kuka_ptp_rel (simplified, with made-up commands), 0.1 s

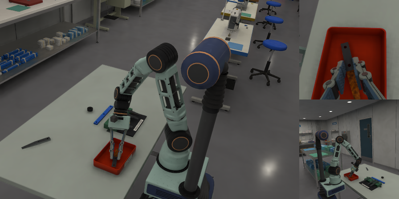R joints -26 14 -45 137 41 63 23, 285 60 889, -17 52 -84, 95 31 0, 18. Torso joints 279. Base. Camera -122 1035 1828, 24 -83 -51, -93 -34 12

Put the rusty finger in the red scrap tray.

PTP_REL {A1 0.12, A2 0.04, A3 0.05, A4 0.01, A5 0.10, A6 0.01, A7 -0.17}
GRIP(33.5)
